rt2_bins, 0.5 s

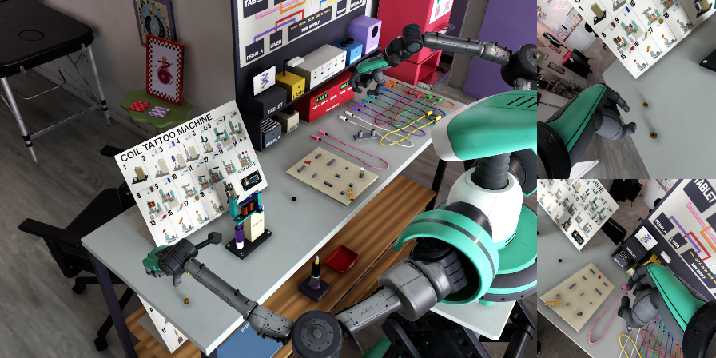R 477 -263 1199, 0 1 -100, 98 18 0, 5, tips 18 33 106, 18 62 108, 7 43 74, -10 40 66, -21 39 60. L 589 469 979, 4 -1 -100, -97 25 -4, 13, tips 15 -27 125, 16 -66 125, 6 -43 74, -10 -40 66, -21 -39 59. Base. Camera -73 928 1950, 47 -60 -65, -79 -61 0

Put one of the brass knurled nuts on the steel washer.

0 128 128 128 128 128 128 243 128 128 128 128 128 128 128 128 128 128 128 128 128 128 128 128 128 128 128 128 128 222 128 128 128 128 128 128 128 128 128 128 128 128 128 128 128 128 128 116
